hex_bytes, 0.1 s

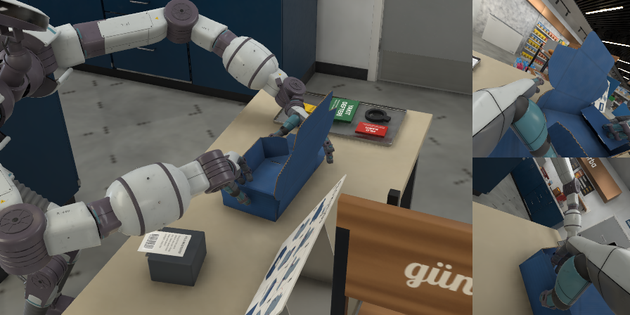R -24 1015 1316, 43 87 23, -7 -22 97, 52, tips 22 19 153, 30 92 155, 6 91 155. L 122 1040 1524, -47 39 -79, -85 4 53, 119, tips 17 38 140, 38 -177 120, 6 -176 138. Base. Camera 1084, -3 57 82, 100 4 0

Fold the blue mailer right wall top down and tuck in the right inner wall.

80080080080080080095A80080080080080080080080080081D7FF845800800800000800800800800800800800800800800800800
